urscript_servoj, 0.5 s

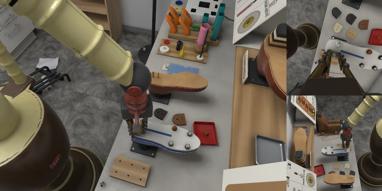R joints -22 6 36 101 0 37 -95, 485 187 189, 0 0 -100, 89 46 0, 24. Torso joints 259. Camera 634 -109 854, -23 54 -81, 92 39 -1
servoj([-0.3891, 0.0976, 0.6332, 1.7566, -0.0021, 0.6503, -1.6525])
rq_move(209)
set_torso([0.259])

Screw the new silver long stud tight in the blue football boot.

servoj([-0.3889, 0.0970, 0.6326, 1.7573, -0.0015, 0.6486, -2.3479])
rq_move(232)
